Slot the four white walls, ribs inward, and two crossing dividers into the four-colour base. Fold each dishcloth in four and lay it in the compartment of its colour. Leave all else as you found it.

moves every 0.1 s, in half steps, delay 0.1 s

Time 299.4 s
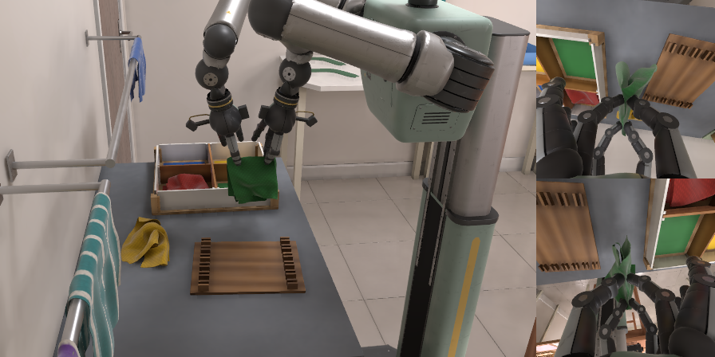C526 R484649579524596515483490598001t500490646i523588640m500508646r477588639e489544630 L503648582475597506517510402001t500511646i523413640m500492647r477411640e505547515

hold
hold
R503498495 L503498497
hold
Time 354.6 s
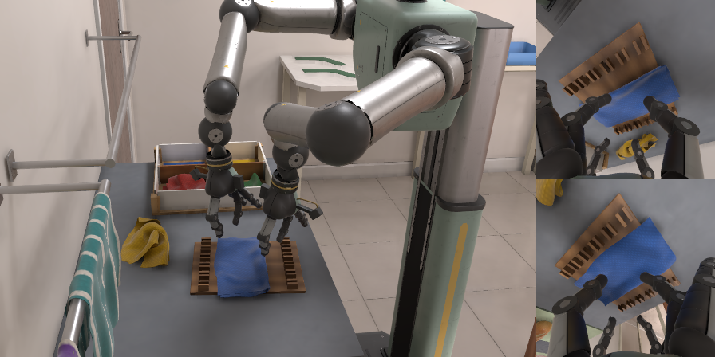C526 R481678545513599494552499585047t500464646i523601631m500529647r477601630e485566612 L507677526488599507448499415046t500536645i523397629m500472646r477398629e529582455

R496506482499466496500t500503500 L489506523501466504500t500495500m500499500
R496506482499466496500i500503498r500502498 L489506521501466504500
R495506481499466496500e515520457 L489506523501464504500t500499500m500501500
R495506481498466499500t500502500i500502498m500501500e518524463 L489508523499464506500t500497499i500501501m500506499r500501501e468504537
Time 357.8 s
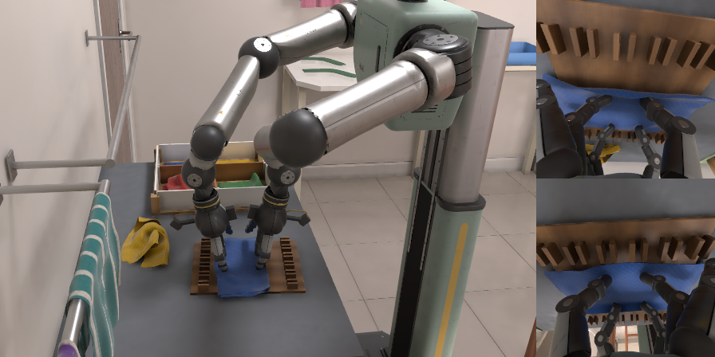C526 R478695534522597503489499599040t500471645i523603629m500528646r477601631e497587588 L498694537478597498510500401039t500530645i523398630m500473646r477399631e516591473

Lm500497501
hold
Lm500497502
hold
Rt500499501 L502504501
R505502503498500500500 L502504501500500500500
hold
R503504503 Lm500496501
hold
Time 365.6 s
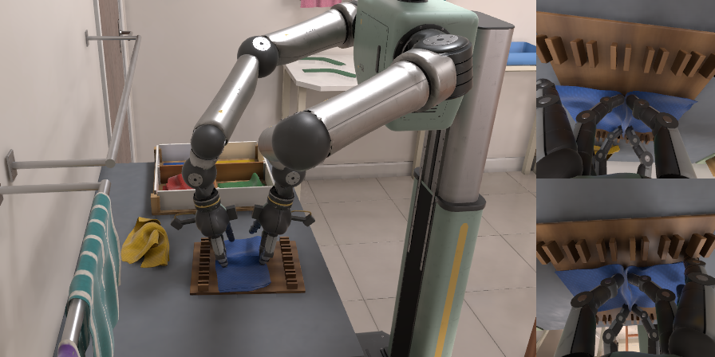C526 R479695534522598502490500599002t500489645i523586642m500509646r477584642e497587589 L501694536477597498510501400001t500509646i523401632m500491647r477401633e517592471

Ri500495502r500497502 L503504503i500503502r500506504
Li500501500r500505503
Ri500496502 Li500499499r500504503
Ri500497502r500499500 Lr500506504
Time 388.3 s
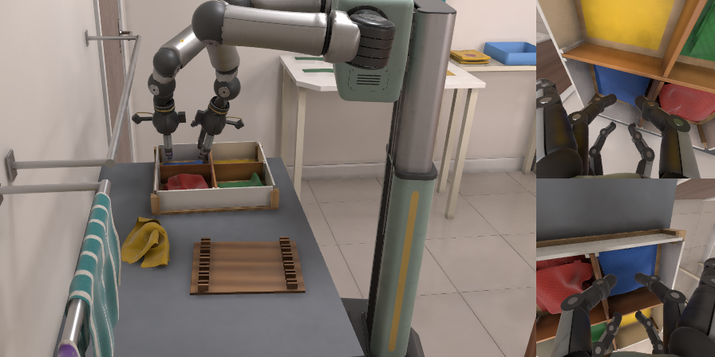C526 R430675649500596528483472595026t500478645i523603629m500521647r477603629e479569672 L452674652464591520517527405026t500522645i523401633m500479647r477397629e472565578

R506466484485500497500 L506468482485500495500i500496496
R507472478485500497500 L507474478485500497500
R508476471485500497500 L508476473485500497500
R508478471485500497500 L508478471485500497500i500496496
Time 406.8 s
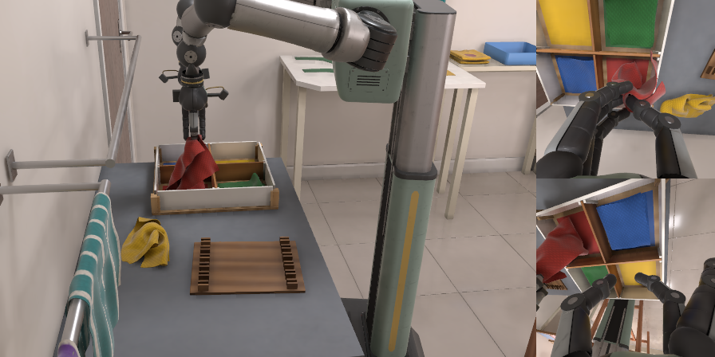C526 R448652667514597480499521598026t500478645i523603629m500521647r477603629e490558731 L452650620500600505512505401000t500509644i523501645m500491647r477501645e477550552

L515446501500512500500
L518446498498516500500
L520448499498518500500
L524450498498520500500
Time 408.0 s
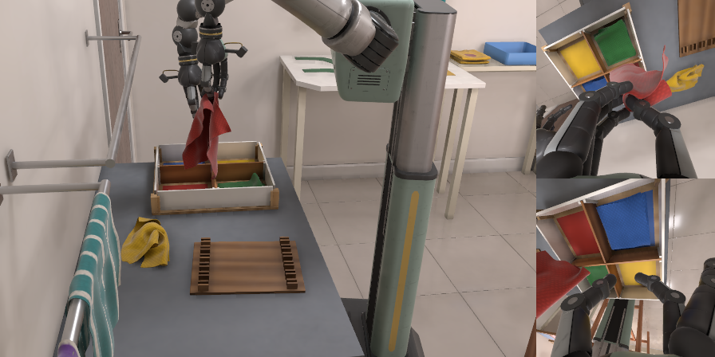C526 R449652667514597480499521598026t500478645i523603629m500521647r477603629e490558731 L465617619500600500470500405000t500509644i523501645m500491647r477501645e488526551

L514480499500508498500
L510486498498506500500
L506492499
hold
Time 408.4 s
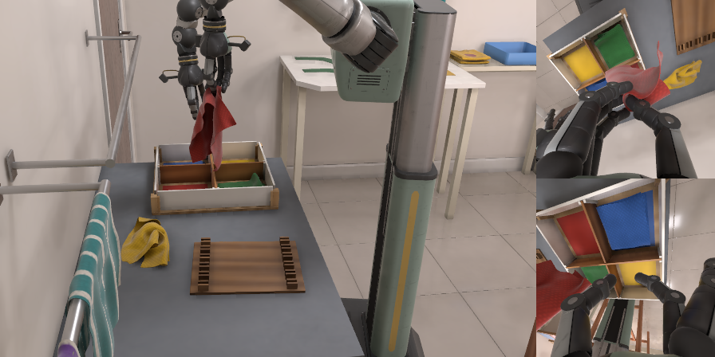C526 R449652667514597480498521598026t500478645i523603629m500521647r477603629e490558731 L467614619500600500465500406000t500509644i523501645m500491647r477501645e490523551

hold
hold
hold
hold
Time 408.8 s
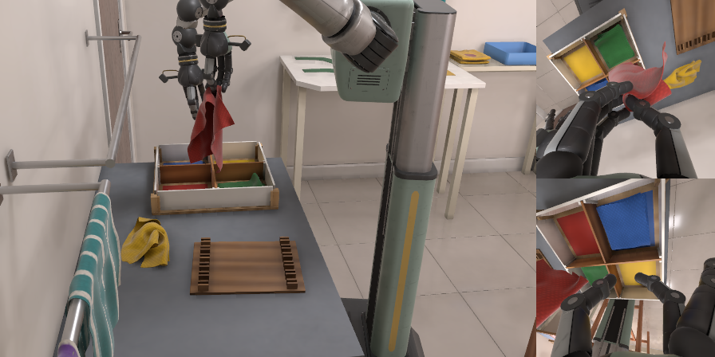C526 R448652667514597480499521598026t500478645i523603629m500521647r477603629e490558731 L467614619500600499464499407000t500509644i523501645m500491647r477501645e490523551

hold
hold
hold
hold
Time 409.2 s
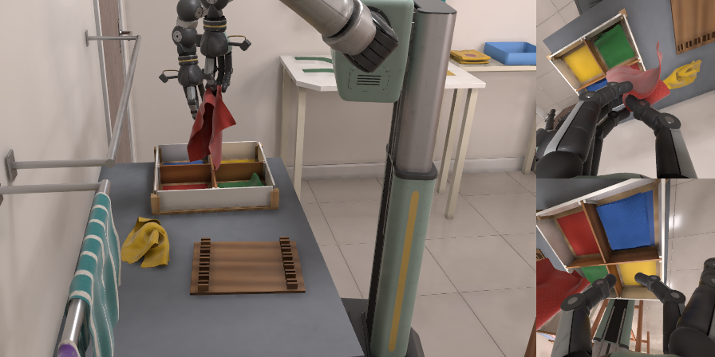C526 R449652667514597480499521598026t500478645i523603629m500521647r477603629e490558731 L468614619500600499464499407000t500509644i523501645m500491647r477501645e490523551

hold
hold
hold
hold
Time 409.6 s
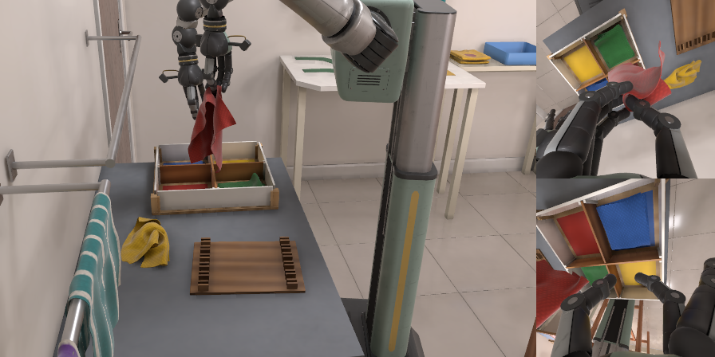C526 R448652667514597480499521598026t500478645i523603629m500521647r477603629e490558731 L468614619500600499464500407000t500509644i523501645m500491647r477501645e490523551

hold
hold
hold
hold
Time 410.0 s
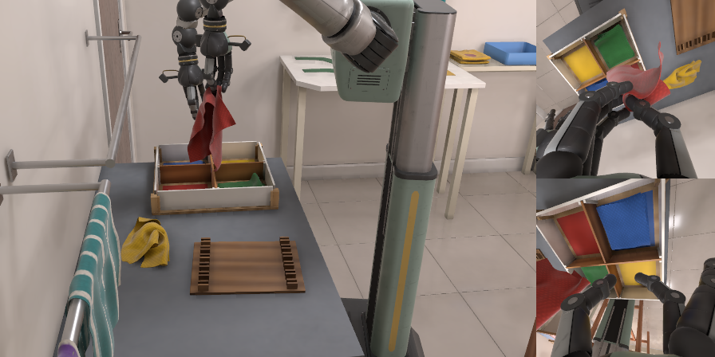C526 R448652667514597480499521598026t500478645i523603629m500521647r477603629e490558731 L468614619500600499464500407000t500509644i523501645m500491647r477501645e490523551

hold
hold
hold
hold
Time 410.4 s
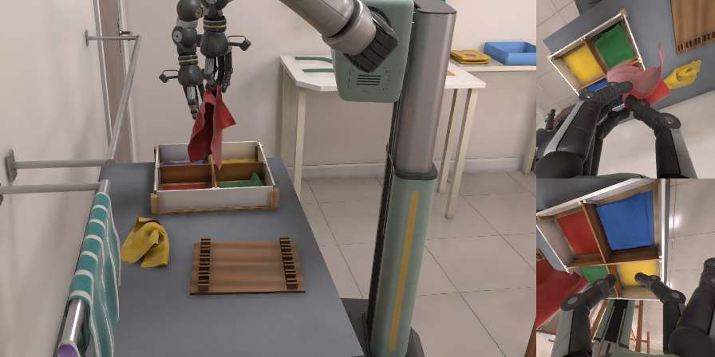C526 R448652667514597480499521598026t500478645i523603629m500521647r477603629e490558731 L468614619500600499464500407000t500509644i523501645m500491647r477501645e490523551

hold
hold
hold
hold
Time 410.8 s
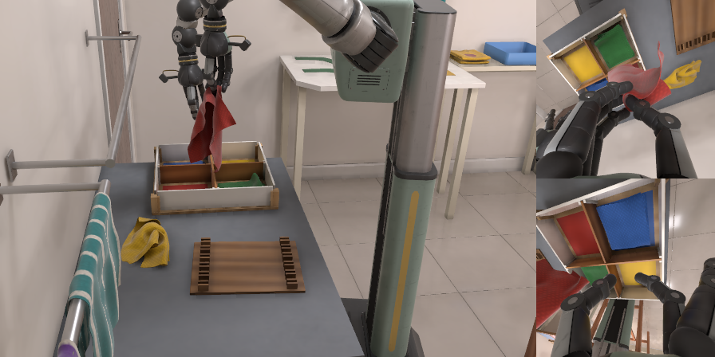C526 R448652667514597480499521598026t500478645i523603629m500521647r477603629e490558731 L468614619500600499464500407000t500509644i523501645m500491647r477501645e490523551

hold
hold
hold
hold
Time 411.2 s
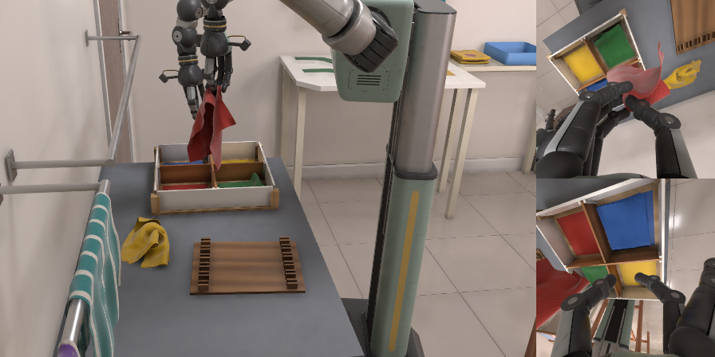C526 R448652667514597480499521598026t500478645i523603629m500521647r477603629e490558731 L468614619500600499464500407000t500509644i523501645m500491647r477501645e490523551

hold
hold
hold
hold
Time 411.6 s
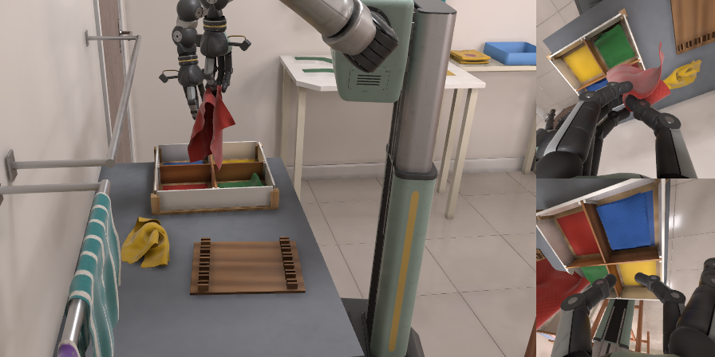C526 R448652667514597480499521598026t500478645i523603629m500521647r477603629e490558731 L468614619500600499464500407000t500509644i523501645m500491647r477501645e490523551

hold
hold
hold
hold
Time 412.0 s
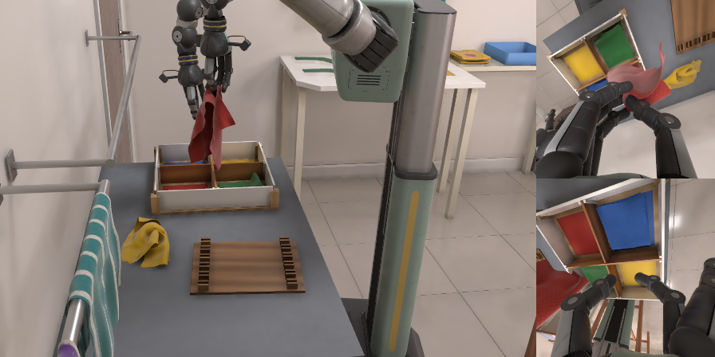C526 R448652667514597480499521598026t500478645i523603629m500521647r477603629e490558731 L468614619500600499464500407000t500509644i523501645m500491647r477501645e490523551

hold
hold
hold
hold
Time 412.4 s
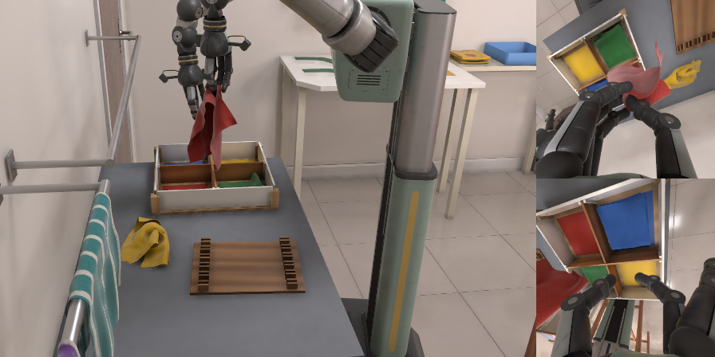C526 R448652667514597480499521598026t500478645i523603629m500521647r477603629e490558731 L468614619500600499464500407000t500509644i523501645m500491647r477501645e490523551

hold
hold
hold
hold
B500502501
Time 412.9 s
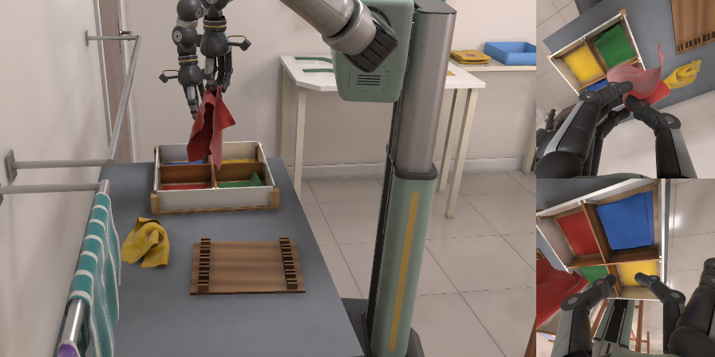C526 R448652667514597480499521598026t500478645i523603629m500521647r477603629e490558731 L468614619500600499464500407000t500509644i523501645m500491647r477501645e490523551

B498511505
B496524511
R504496489 L504498489502500500500 B494536516
B493545521
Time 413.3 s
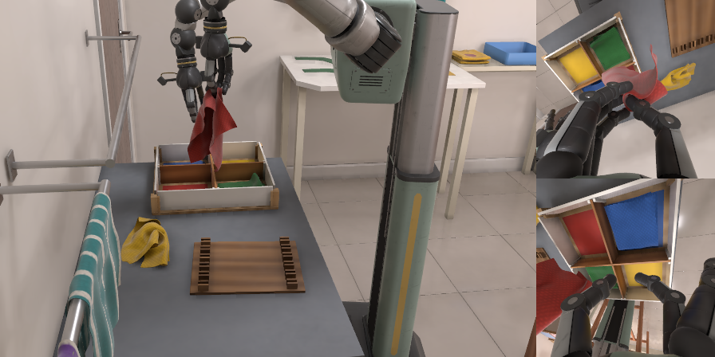C526 R448653662515597479497521598026t500478645i523603629m500521647r477603629e488558724 L468614615500600499466499406000t500509644i523501645m500491647r477501645e492523544

B491555526
R503498497500500500500 B490560528
B489561528
B489561528
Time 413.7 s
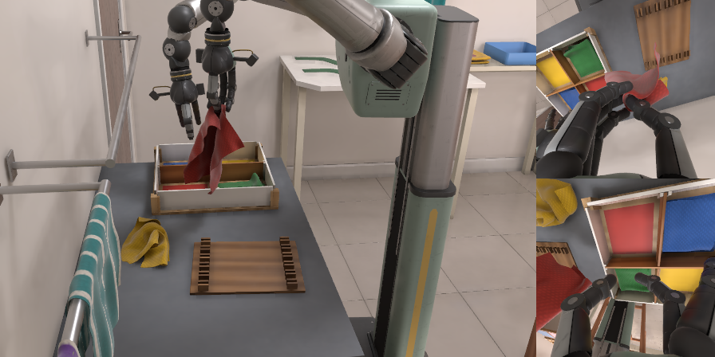C526 R449652627516597481490521597026t500478645i523603629m500521647r477603629e485558694 L473614581500600500473500404000t500509644i523501645m500491647r477501645e501523515

B490556526
B492548523
B493542520
B495530514
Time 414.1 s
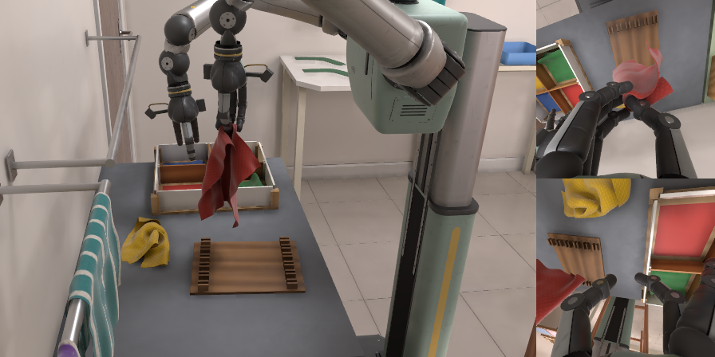C526 R454652588518597483481521596026t500478645i523603629m500521647r477603629e483558662 L481613545500600500481500402000t500509644i523501645m500491647r477502645e514523485

B497517508
hold
hold
hold
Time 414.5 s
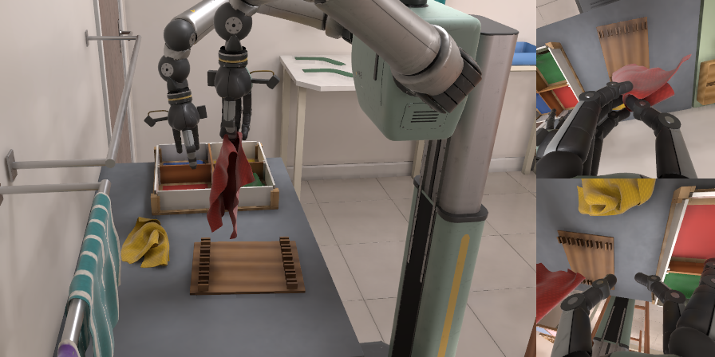C526 R456652579518597483479521596026t500478645i523603629m500521647r477603629e484558650 L484613536500600500484500401000t500509644i523501645m500491647r477502645e519523474

hold
hold
hold
hold
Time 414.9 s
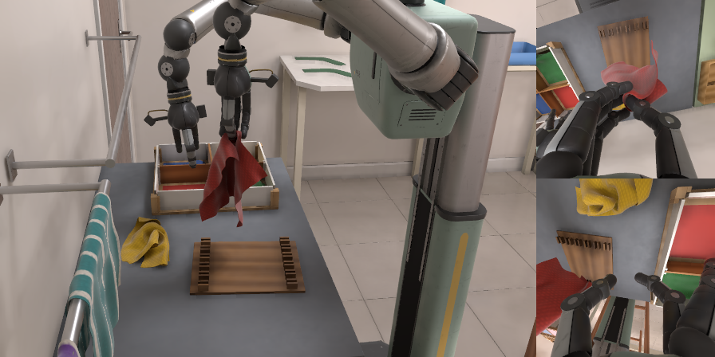C526 R456652580518597483479521596026t500478645i523603629m500521647r477603629e483558651 L484614537500600500483500401000t500509644i523501645m500491647r477502645e519523475

hold
hold
hold
hold
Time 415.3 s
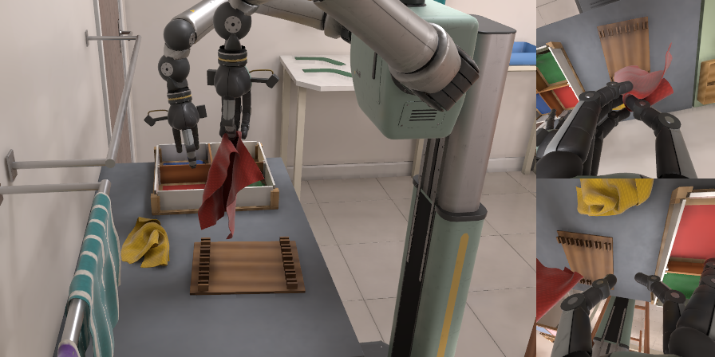C526 R456652580518597483479521596026t500478645i523603629m500521647r477603629e483558651 L484613537500600500483500401000t500509644i523501645m500491647r477502645e519523474

hold
hold
hold
hold
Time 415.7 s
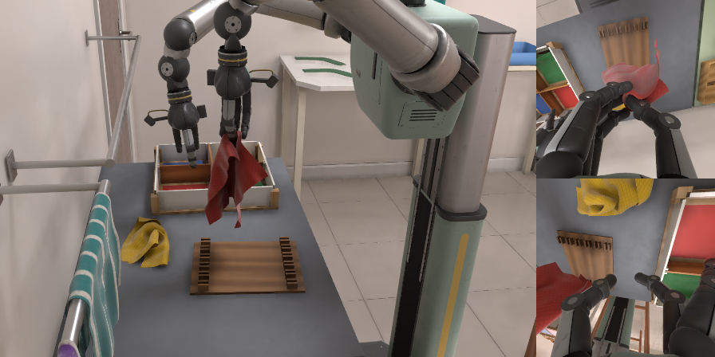C526 R456652580518597483479521596026t500478645i523603629m500521647r477603629e483558651 L484613537500600500483500401000t500509644i523501645m500491647r477502645e519523474

hold
hold
hold
hold
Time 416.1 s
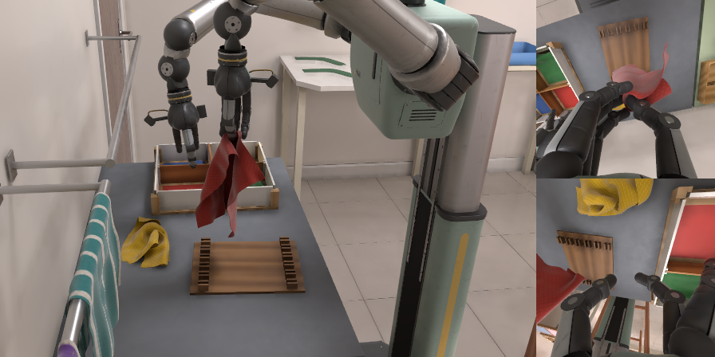C526 R456652580518597483479521596026t500478645i523603629m500521647r477603629e483558651 L484613537500600500483500401000t500509644i523501645m500491647r477502645e519523474

hold
hold
hold
hold
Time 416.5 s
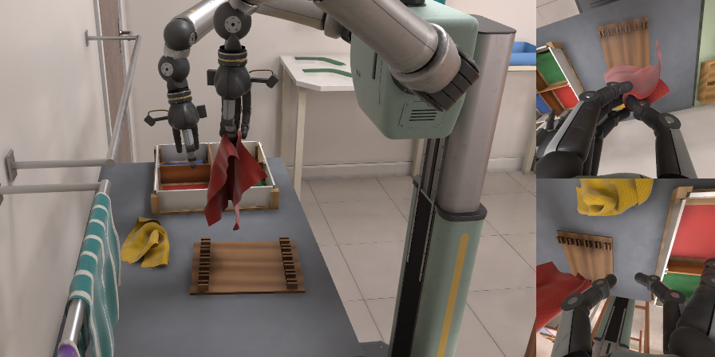C526 R456652580518597483479521596026t500478645i523603629m500521647r477603629e483558651 L484613537500600500483500401000t500509644i523501645m500491647r477502645e519523474

hold
hold
hold
hold
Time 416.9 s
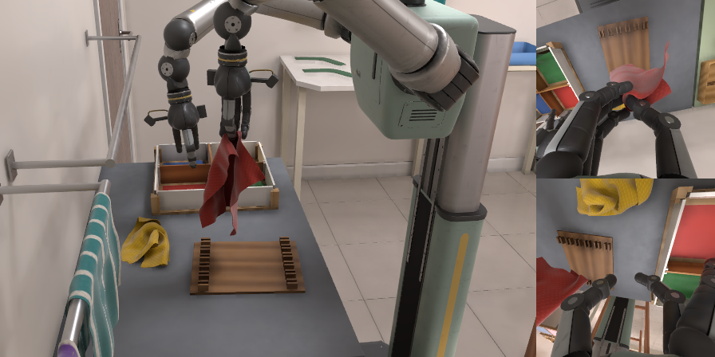C526 R456652580518597483479521596026t500478645i523603629m500521647r477603629e483558651 L484613537500600500483500401000t500509644i523501645m500491647r477502645e519523474

hold
hold
hold
hold
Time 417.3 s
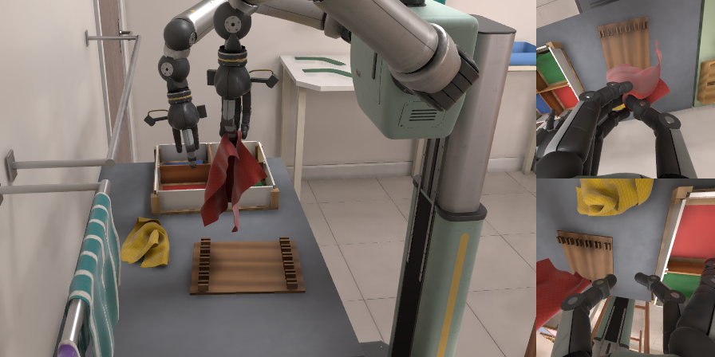C526 R456652580518597483479521596026t500478645i523603629m500521647r477603629e483558651 L484613537500600500483500401000t500509644i523501645m500491647r477502645e519523474

hold
hold
hold
hold
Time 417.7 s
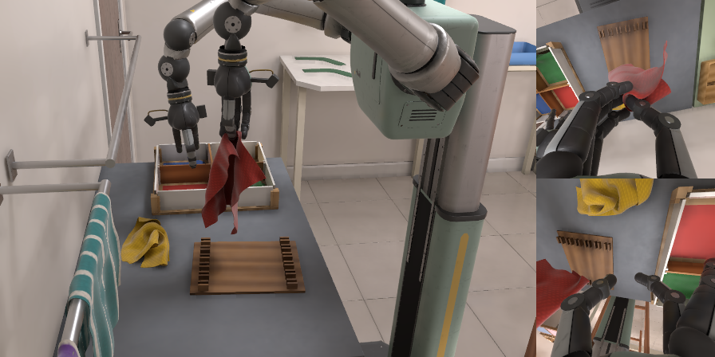C526 R456652580518597483479521596026t500478645i523603629m500521647r477603629e483558651 L484613537500600500483500401000t500509644i523501645m500491647r477502645e519523474

hold
hold
hold
hold
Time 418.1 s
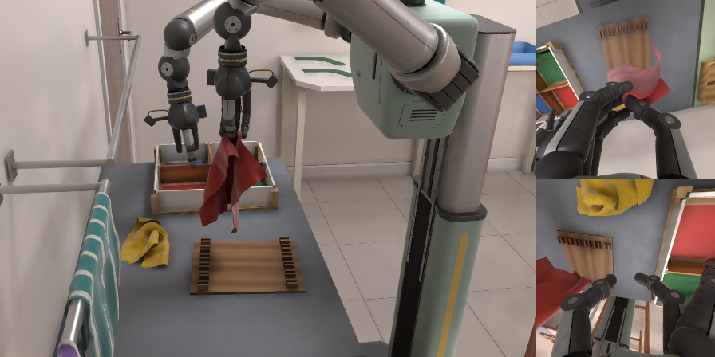C526 R456652580518597483479521596026t500478645i523603629m500521647r477603629e483558651 L484613537500600500483500401000t500509644i523501645m500491647r477502645e519523474

hold
hold
hold
hold
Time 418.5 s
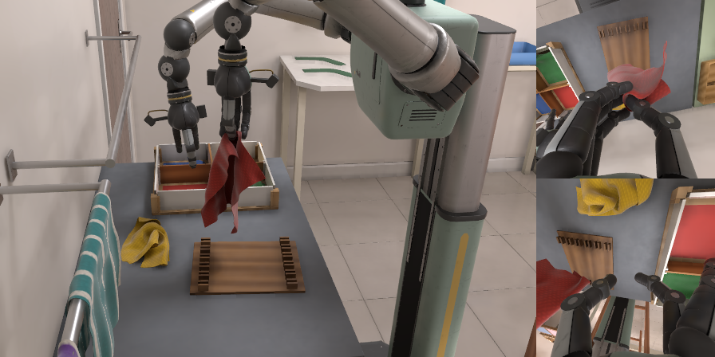C526 R456652580518597483479521596026t500478645i523603629m500521647r477603629e483558651 L484613537500600500483500401000t500509644i523501645m500491647r477502645e519523474

hold
hold
hold
hold
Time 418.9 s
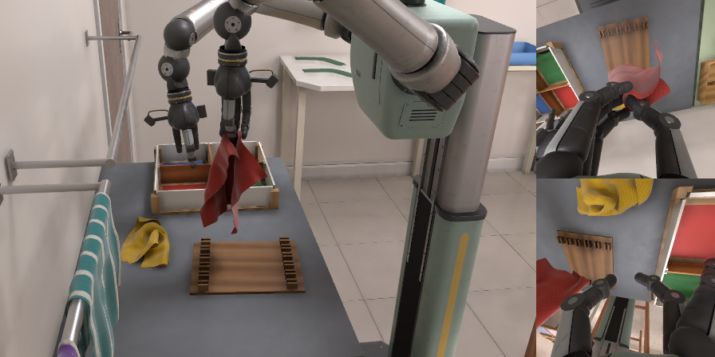C526 R456652580518597483479521596026t500478645i523603629m500521647r477603629e483558651 L484613537500600500483500401000t500509644i523501645m500491647r477502645e519523474

hold
hold
hold
hold
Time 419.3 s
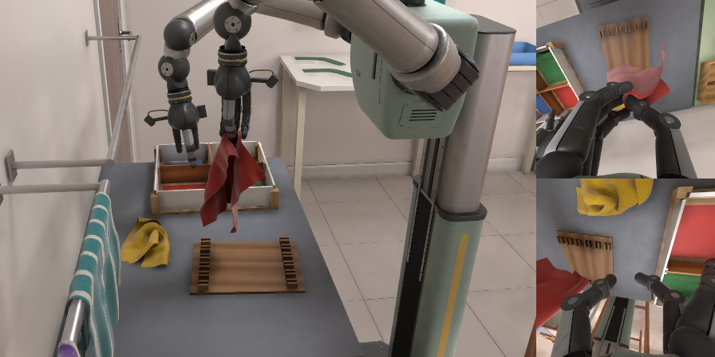C526 R456652580518597483479521596026t500478645i523603629m500521647r477603629e483558651 L484613537500600500483500401000t500509644i523501645m500491647r477502645e519523474

hold
hold
hold
hold
